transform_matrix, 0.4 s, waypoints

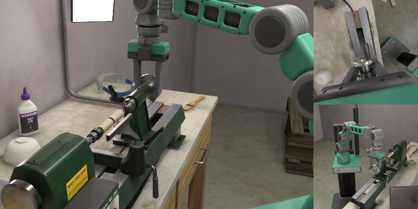R 548 276 1145, 0 0 -100, -62 -78 0, 50. Camera -439 628 1507, 87 -34 -36, -35 -94 3
matrix: 0.781 -0.624 -0.001 0.548 -0.624 -0.781 -0.002 0.276 0.001 0.002 -1.000 1.145; gripper: 0.050

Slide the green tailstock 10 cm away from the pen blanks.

matrix: 0.779 -0.627 0.002 0.578 -0.627 -0.779 0.001 0.252 0.001 -0.002 -1.000 1.146
